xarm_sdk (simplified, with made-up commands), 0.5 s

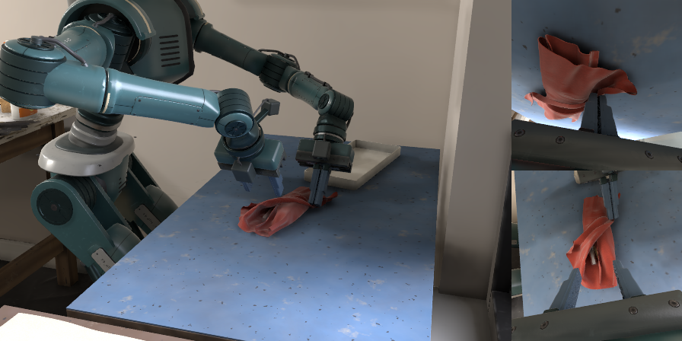R 365 -293 90, 16 59 -79, 96 -26 0, 50. L 457 -167 20, -14 -57 -81, 97 -24 -1, 2. Base. Camera 502 -1341 475, -13 94 -32, 99 15 1
right.set_servo_cartesian([364.9, -292.6, 89.5, -180.0, -37.9, 74.8])
right.set_gripper_position(386)
left.set_servo_cartesian([457.4, -166.7, 20.5, -179.5, 36.0, 76.7])
left.set_gripper_position(14)
base.move(0.0, 0.0, 0.0)

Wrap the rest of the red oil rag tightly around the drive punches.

right.set_servo_cartesian([345.1, -256.5, 69.3, -179.7, -36.8, 74.6])
right.set_gripper_position(262)
left.set_servo_cartesian([457.3, -166.7, 20.4, -179.5, 36.0, 76.7])
left.set_gripper_position(0)
base.move(-0.2, 0.0, 0.0)
